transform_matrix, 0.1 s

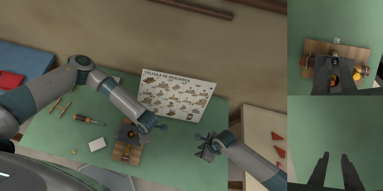R 427 -435 148, 0 0 -100, 99 -12 0, 31. L 386 -127 140, 0 0 -100, -90 -43 0, 18. Base. Camera 165 -131 1037, 45 8 -89, 36 -93 10
right matrix: 0.125 0.992 -0.001 0.427 0.992 -0.125 -0.004 -0.435 -0.004 0.000 -1.000 0.148; gripper: 0.031
left matrix: 0.428 -0.904 -0.002 0.386 -0.904 -0.428 -0.002 -0.127 0.001 0.003 -1.000 0.140; gripper: 0.018
base: 0.000 0.000 0.000

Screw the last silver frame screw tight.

right matrix: 0.125 0.992 -0.001 0.427 0.992 -0.125 -0.007 -0.434 -0.007 0.000 -1.000 0.148
left matrix: 0.888 -0.461 0.002 0.385 -0.461 -0.888 0.001 -0.126 0.002 -0.002 -1.000 0.139
